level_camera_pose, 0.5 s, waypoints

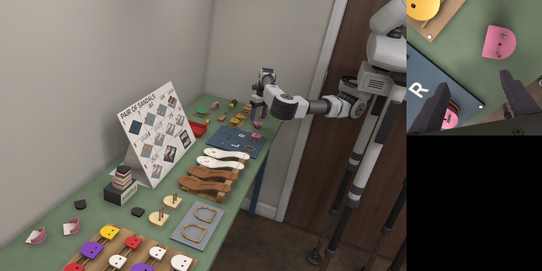R 355 683 1530, -1 100 -2, 83 1 56, 64. Base. Camera 761, 5 47 88, 99 -11 0
R589671632499600498583501556064 B500500500

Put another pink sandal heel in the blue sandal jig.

R591671642500600498508502600064
